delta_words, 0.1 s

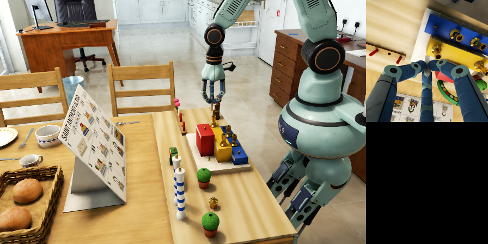R 105 466 1061, -2 100 0, -1 0 -100, 5, tips 0 -10 146, 9 5 146, -10 5 146. Base. Camera 663, -1 47 88, 100 2 0

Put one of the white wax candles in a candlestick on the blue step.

R right 38 up 12 near 32 ccw 5 close 5t500507497i490495494m510495494 B500500500
